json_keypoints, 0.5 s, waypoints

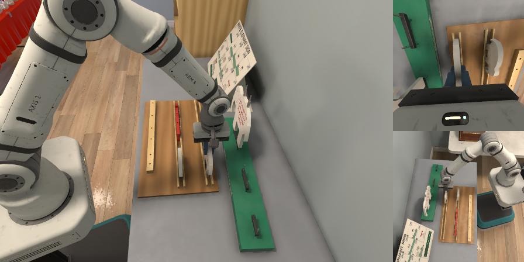R 567 -33 109, 0 0 -100, -94 33 0, 11. Base. Camera 303 -446 732, 31 60 -73, 90 -43 3
{"arm": {"points": [567.2, -33.1, 229.3, 582.2, -37.8, 109.3, 552.7, -27.3, 109.3]}, "base": [0.0, 0.0, 0.000]}

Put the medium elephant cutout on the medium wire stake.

{"arm": {"points": [577.1, -46.6, 272.5, 587.0, -49.5, 152.5, 567.9, -42.8, 152.5]}, "base": [0.1, 0.0, 0.000]}
